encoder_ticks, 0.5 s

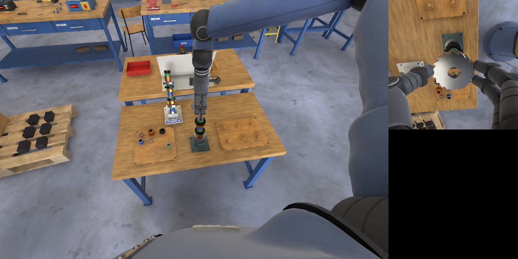R joints 106 35 -114 111 -71 7 -5, 712 -154 351, 0 2 -100, -98 18 1, 70, tips 0 -47 176, 15 46 178, -15 46 178. Torso joints 891. Base. Head -11 52. Camera 132 -20 929, 60 -11 -80, -18 -98 0
3250,2445,751,3312,1244,2125,1994,70,0,-47,176,15,46,178,-15,46,178,891,0,0,2048,1927,2643

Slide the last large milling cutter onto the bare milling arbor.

3226,2447,732,3306,1266,2097,1985,55,0,-28,172,15,32,176,-15,31,176,892,0,0,2048,1927,2644
